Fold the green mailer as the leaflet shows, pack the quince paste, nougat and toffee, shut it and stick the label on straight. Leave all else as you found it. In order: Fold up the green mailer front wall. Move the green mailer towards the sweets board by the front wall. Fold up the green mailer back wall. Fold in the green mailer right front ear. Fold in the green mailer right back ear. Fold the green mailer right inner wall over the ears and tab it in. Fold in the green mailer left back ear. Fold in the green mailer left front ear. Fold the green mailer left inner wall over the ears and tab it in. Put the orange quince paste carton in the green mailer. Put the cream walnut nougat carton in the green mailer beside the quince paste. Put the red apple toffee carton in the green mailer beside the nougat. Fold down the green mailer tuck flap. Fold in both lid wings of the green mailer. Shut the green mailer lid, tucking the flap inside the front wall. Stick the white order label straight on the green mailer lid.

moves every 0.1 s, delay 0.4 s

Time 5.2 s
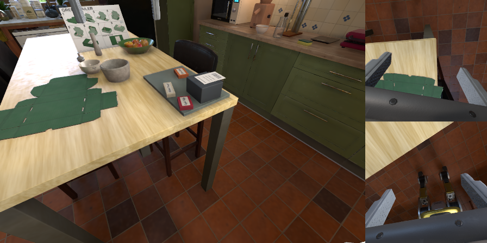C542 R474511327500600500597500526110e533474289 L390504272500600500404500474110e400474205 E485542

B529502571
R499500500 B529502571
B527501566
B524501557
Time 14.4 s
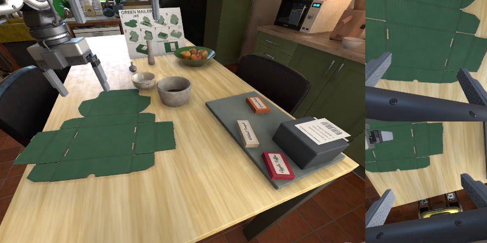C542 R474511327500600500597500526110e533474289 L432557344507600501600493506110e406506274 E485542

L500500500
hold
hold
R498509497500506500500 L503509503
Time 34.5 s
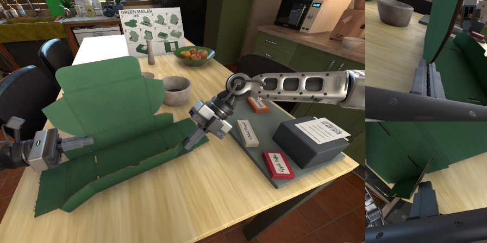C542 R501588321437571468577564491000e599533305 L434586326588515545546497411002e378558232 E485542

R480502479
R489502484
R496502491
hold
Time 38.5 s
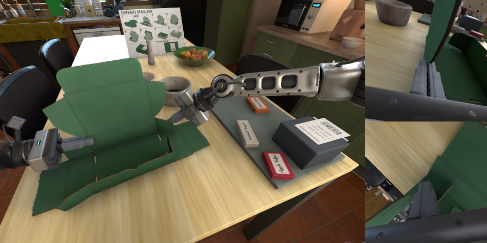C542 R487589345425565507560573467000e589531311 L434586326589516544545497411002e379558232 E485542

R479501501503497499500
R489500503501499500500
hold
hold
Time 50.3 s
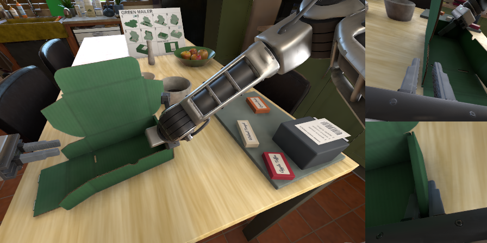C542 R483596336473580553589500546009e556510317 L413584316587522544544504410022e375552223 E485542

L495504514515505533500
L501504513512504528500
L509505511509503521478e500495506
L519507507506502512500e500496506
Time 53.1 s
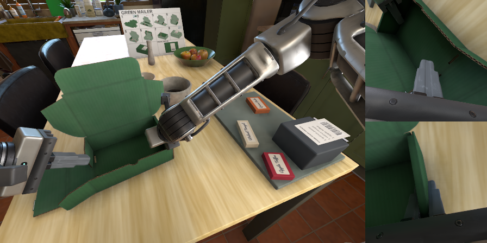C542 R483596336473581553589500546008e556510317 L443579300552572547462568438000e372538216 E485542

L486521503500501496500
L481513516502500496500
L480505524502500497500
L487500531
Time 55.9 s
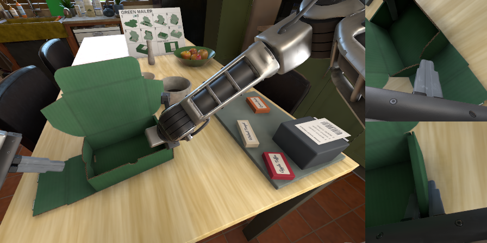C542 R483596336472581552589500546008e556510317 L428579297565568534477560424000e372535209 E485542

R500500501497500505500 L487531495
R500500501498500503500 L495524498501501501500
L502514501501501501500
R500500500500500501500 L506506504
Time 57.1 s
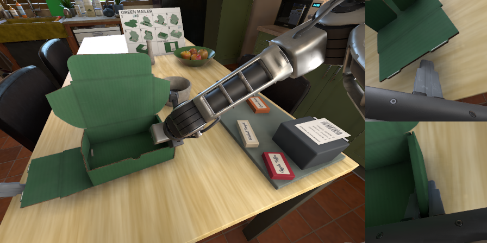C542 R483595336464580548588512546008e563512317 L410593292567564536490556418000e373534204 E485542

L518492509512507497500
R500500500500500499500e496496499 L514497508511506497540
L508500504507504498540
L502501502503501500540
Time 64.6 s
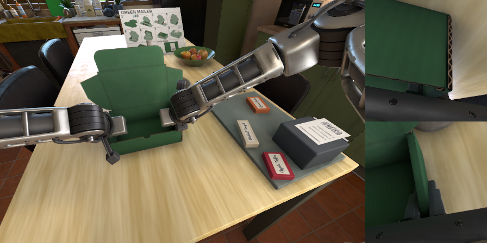C542 R493595355483579559596500528009e564513317 L443595341483579559404500473010e394533270 E485542

hold
L500501500
hold
R500499499 L500499499
R502492493 L501493495
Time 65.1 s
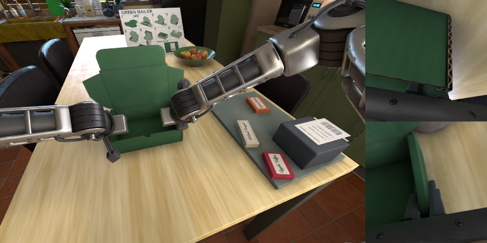C542 R494595355483579559596500527021e564513317 L443595342484579559404500474012e394533270 E485542

R504483487500501500500 L503485488
R507471479500502500500 L505473480500499500500
R512463476498504500500 L505466474499498499500
R521464486495512500500 L500468476497493494500
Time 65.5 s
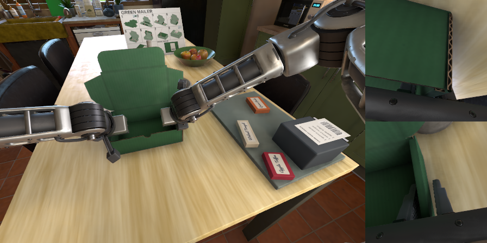C542 R494595355483579559596500527023e564513317 L443595341484579559404500474024e394533270 E485542

R530470500492521501508 L493476481494486490511
R538477512489528501500e516485489 L486486489491479485500
R542480519487533501505e513491492 L482492494489475481509
R544482522486535502500e512497494 L480495495488473480500
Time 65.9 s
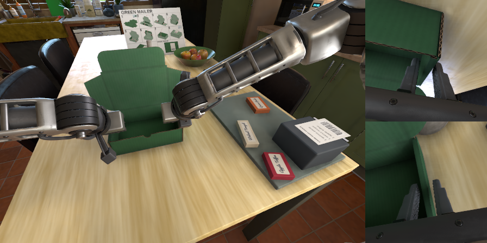C542 R497584348485579559597501524023e569506314 L445585334484579559404501473024e392528267 E485542

R545484522486535503510e512501496 L480495495488473480509
R548489522488533505500e516504496 L481494496488473480500
R550495521490532507516e519508496 L481493496488473479509
R553502521492531508500e522512495 L482494496488473479500
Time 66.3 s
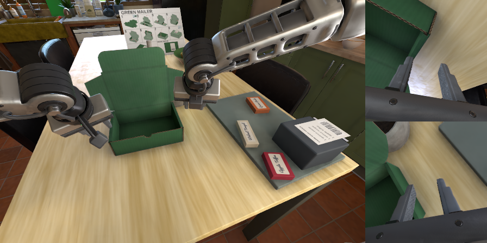C542 R512573351505587549599503486036e575500310 L440578328487588545417515447043e388525262 E485542

R555505522493531509516e522513494 L482494497489473480508
R555505522493531510500 L482493497489473481500
R554504522494530510515 L483492497488473480509
R553504522494529510500 L483492498488474480500
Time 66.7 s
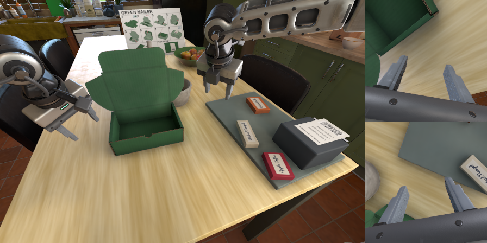C542 R532568360516595526580503440062e583502308 L432575326501597525451523416061e384526257 E485542

R550505521494528509513 L484492498490476482507
R539504516496522507500 L488494499492481486500
R526502511497515504500 L491496499494487491500
R513500506499507502500 L496498500497494495500
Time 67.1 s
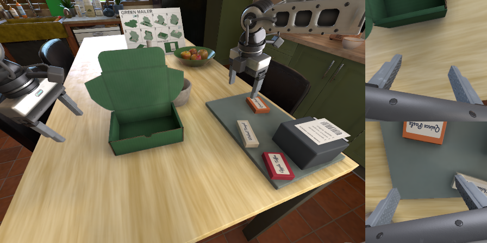C542 R555569370510599509545504411093e591508306 L424572325523596513494515401078e381528252 E485542

hold
hold
hold
R502510502
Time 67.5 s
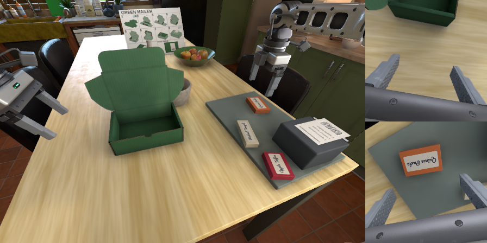C542 R572571376500600500513500401106e592513307 L419569324539591511525501403085e379530249 E485542

R505522503500500500497
R508535503
R508541503
R506539502
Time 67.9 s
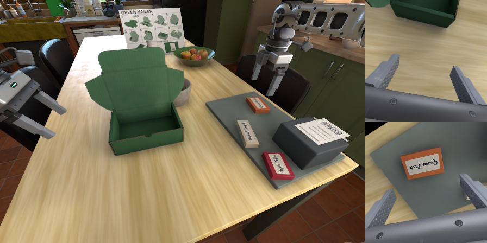C542 R573571377500600500511500401106e591513307 L418569324541591511526500403085e379530249 E485542

R503530501e498510503
R501520501
R500512501
R500506500 L500500500500499500500
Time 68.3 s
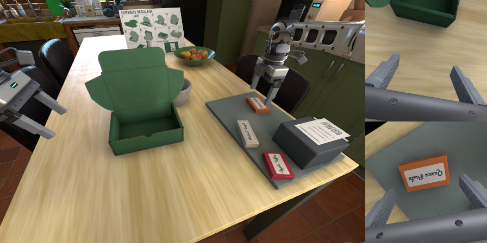C542 R576584378500600500511500401103e592519309 L419569324541591511526500403085e379530249 E485542

R500502500500501500500
hold
R500500500500500500497
R500499500500500500496
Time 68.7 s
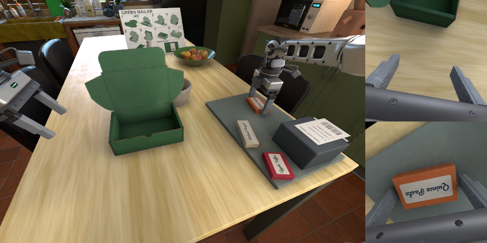C542 R576594379500600500511500401103e591523310 L419569324541591511526500403085e379530249 E485542

hold
R500500500500500500497
hold
R500500500500500500497
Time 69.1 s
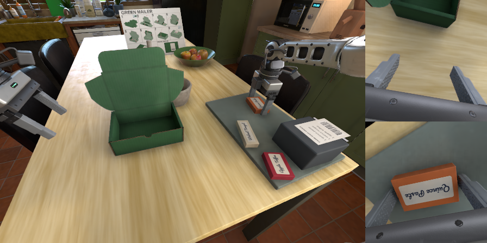C542 R576594379500600500510500401102e591523310 L419569324541591511527500404085e379530249 E485542

hold
R500500500500500500497
hold
R500500500500500500497
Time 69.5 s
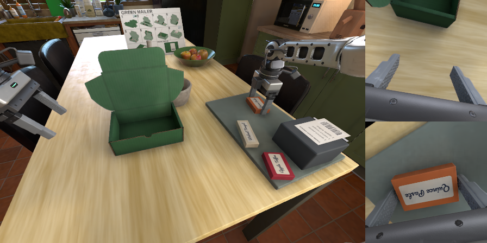C542 R576594379500600500511500401096e591523310 L419569324541591511527500404085e379530249 E485542

hold
hold
hold
hold
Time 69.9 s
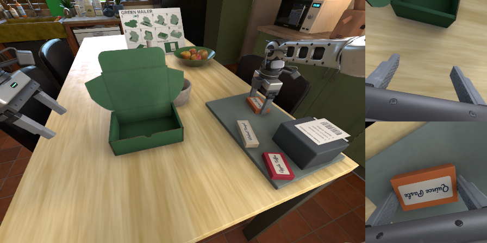C542 R576594379500600500511500401090e591523310 L419569324541591511527500404085e379530249 E485542

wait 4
R500489499
R499478499
R497464498
R492458496500499500500
R479463489500498500500
R466476482
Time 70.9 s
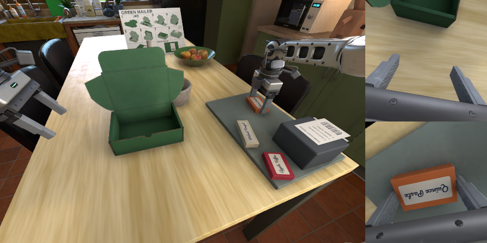C542 R576593378500600500511500401088e591522309 L419569324541591511527500404085e379530249 E485542

R455487476500497500500e501484495
R449493473500497500500
R447496471499497500500
R447496472499497500500
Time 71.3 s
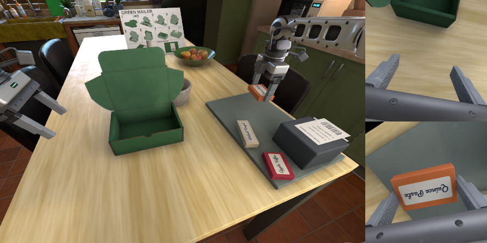C542 R572577376500600500512500401088e593515307 L419569324541591511527500404085e379530249 E485542

R446496472500496500500
R446496472500496500500
R446496472500497501500e477488508
R446497474499497501500e472488509
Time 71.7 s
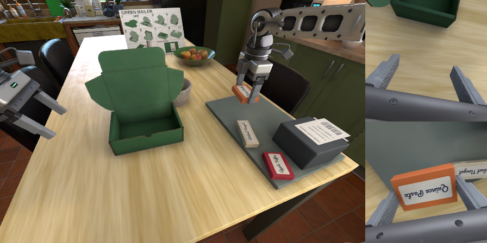C542 R552573365500600500516500401088e592510306 L419569324541591511527500404085e379530249 E485542

R445498478499497500500e466491510
R443500482500498500500e460496512
R441502486500499500500e455497511
R441503488500499501500e452499509
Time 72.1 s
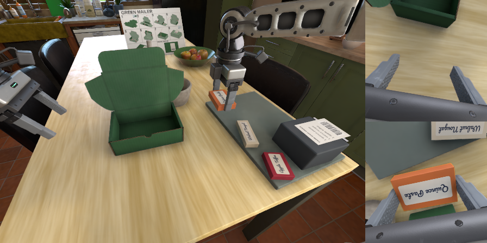C542 R532572355501600501521500402088e584506309 L419569324541591511527500404085e379530249 E485542

R441503489500499501500
R441503489500498500500
R441503488 L500500500
R441503489
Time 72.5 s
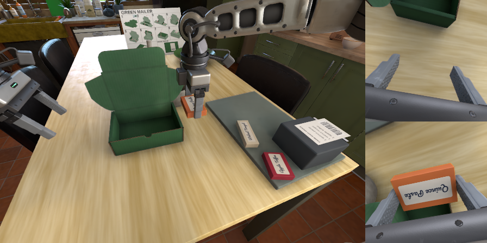C542 R505572345501600500524500403088e568503313 L419569324541591511527500404085e379530249 E485542

R444505491500499501500
R449507493
R462509498
R476509502
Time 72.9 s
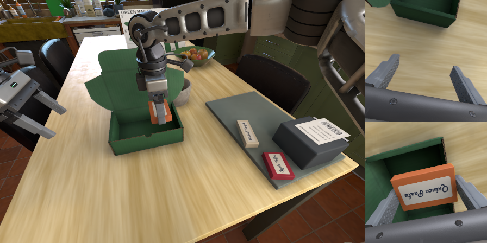C542 R480573340501600500526499403088e545505315 L419569324541591511527500404085e379530249 E485542

R490506503
hold
hold
hold
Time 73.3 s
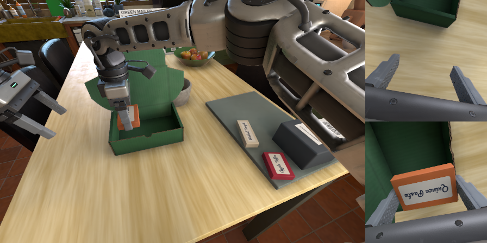C542 R458576337500600499527499404088e525511311 L419569324541591511527500404085e379530249 E485542

R500509503
R499519505
R499531506
R498537506
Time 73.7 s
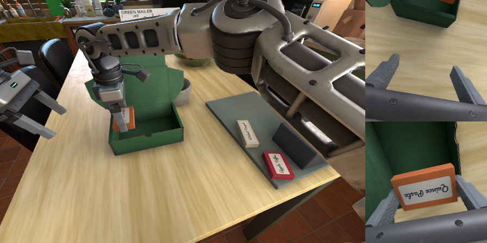C542 R456577338500600500527500404088e522513311 L419569324541591511527500404085e379530249 E485542

R499535503
R500526502
R500515501
R500508500
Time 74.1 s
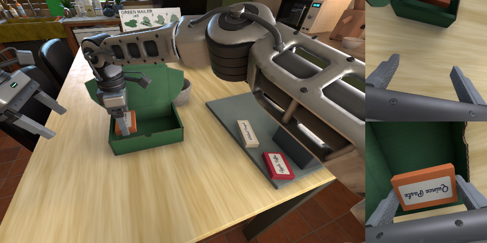C542 R455585340500600500527500404088e520518311 L419569324541591511527500404085e379530249 E485542

R500503500
R500501500
hold
hold
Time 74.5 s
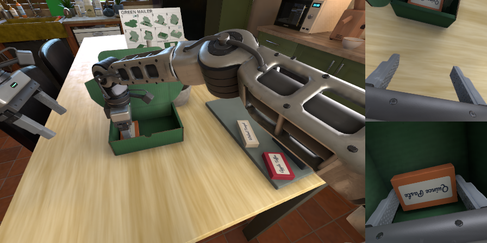C542 R455596341500600500527500404088e519525311 L419569324541591511527500404085e379530249 E485542

R500500500500499500512
Re498496499
R500500500500500500500
hold
R500495500
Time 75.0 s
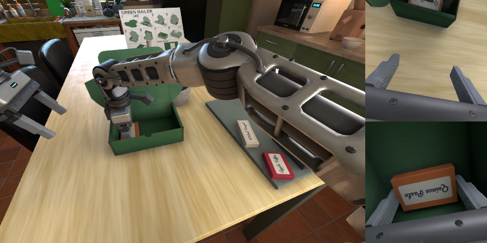C542 R455597341500600500527500404088e519525311 L419569324541591511527500404085e379530249 E485542

R500485500
R501471500
R502457500500501500500
R510453501500504500500
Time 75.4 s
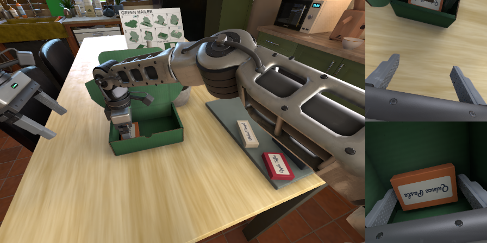C542 R455597341500600500527500404100e518524311 L419569324541591511527500404085e379530249 E485542

R523460502500508501500
R538472504500513502497 L500500500
R550483506500518503500
R557489507500520504497
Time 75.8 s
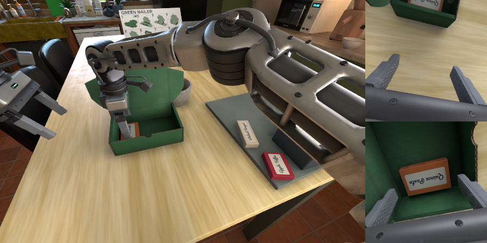C542 R456583341500600500526500403100e520518311 L419569324541591511527500404085e379530249 E485542

R559491507500521504500e562481500
R559491506500521503497
R559491506500521503500
R559491507500521503497
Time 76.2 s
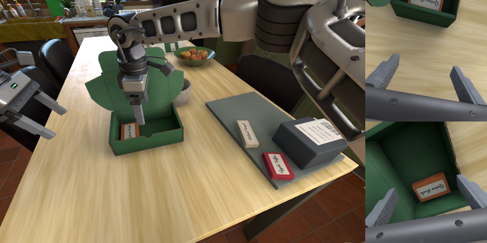C542 R473573343496600501505501400094e537507314 L418569324541591511527500404085e379530249 E485542

R559491507500521503500
R557492505501522503497
R554495501502525503500
R550499496503528503497e547507477
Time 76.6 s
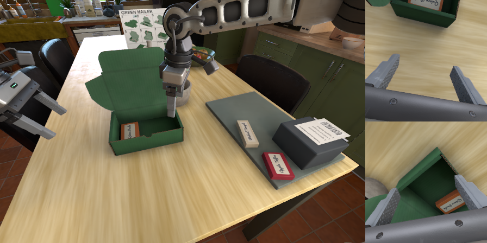C542 R498569346491600504474501403088e563500313 L418569324541591511527500404085e379530249 E485542

R545503491504532503500e544512476
R541506488505535503497e542518476
R540507486505537503500e538521475
R540506485505537503497e535524474 Le499497500
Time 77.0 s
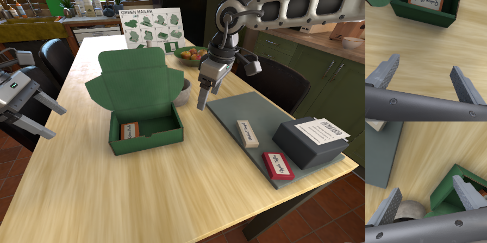C542 R522566347488599510442501418082e586500305 L418569324541591511527500404085e379530249 E485542

R540506485505536503500e530524474
R534506487505531502497e524521477
R525505490504523501500e515517484
R514502494502514501497e508511491
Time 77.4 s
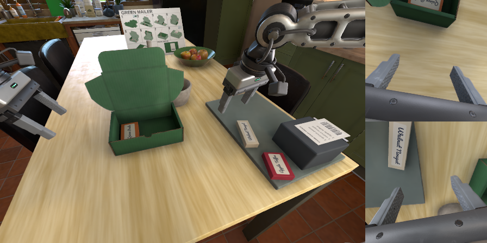C542 R538568342491597521413502451079e605507294 L418569324541591511527500404085e379530249 E485542

R506501498
R502501500500502500497
R500501500
R499500500499500499497
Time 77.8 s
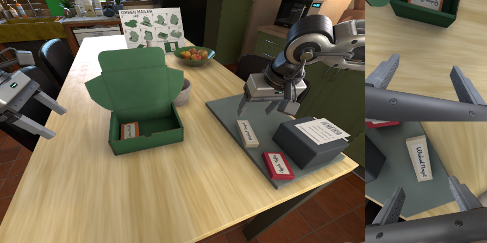C542 R553570337499595531400500496070e615516284 L418569324541591511527500404085e379529249 E485542

hold
R500500500500499500497
hold
R500500500500500500497
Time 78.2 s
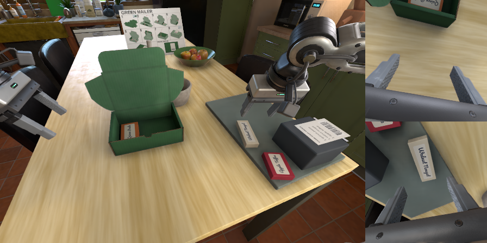C542 R553570336500595531400500500064e616518283 L418569324541591511527500404085e379529249 E485542

R500505500
R500515500500500500500
R500528500500499500497
R500539501
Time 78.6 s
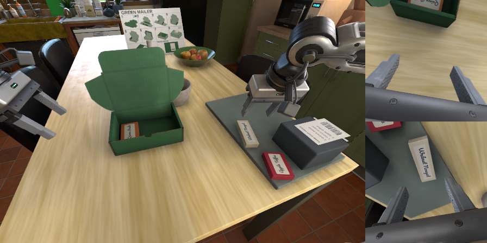C542 R553570336500595531400500499058e616517284 L418569324541591511527500404085e379529249 E485542

R501540500
R500534500e501512503
R500524500e500512503
R500516500e500509502
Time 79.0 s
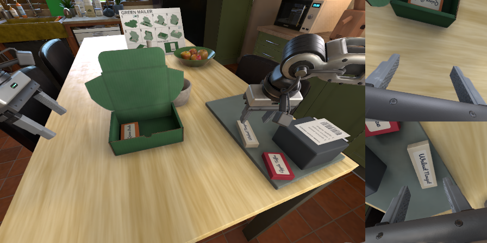C542 R553579336500595531400500499055e616519284 L418569324541591511527500404085e379529249 E485542

R500509500
hold
hold
R500499500500500500497
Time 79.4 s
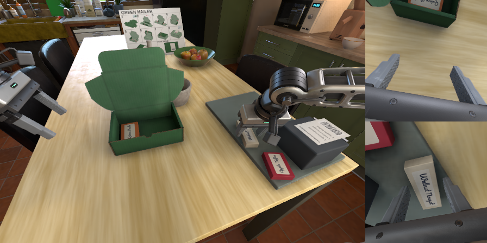C542 R553592336500595531400500498055e616524286 L418569324541591511527500404085e379529249 E485542

hold
hold
R500500500500500500497
hold
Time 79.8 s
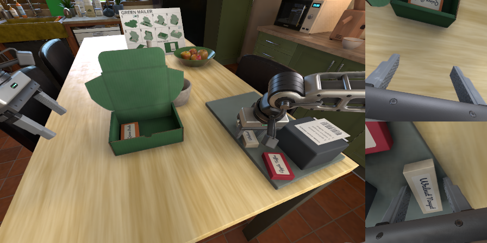C542 R553593336500595531400500498055e616525286 L418569324541591511527500404085e379529249 E485542

R500500500500500500497
hold
R500500500500500500497
hold
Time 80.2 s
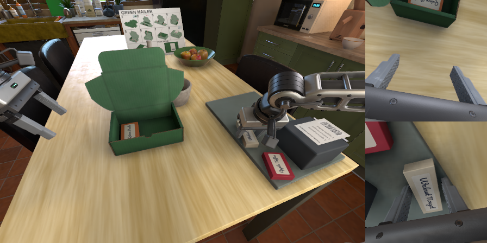C542 R553593336500595531400500499049e616525286 L418569324541591511527500404085e379529249 E485542

R500500500500500500497
hold
R500500500500500500497
hold
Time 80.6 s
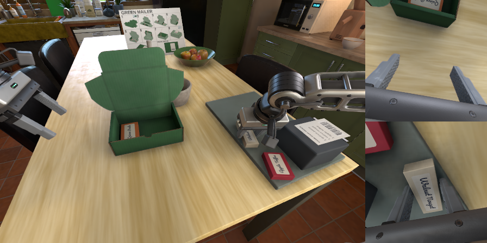C542 R553593336500595531400500499043e616525286 L418569324541591511527500404085e379529249 E485542

hold
hold
hold
R500489500
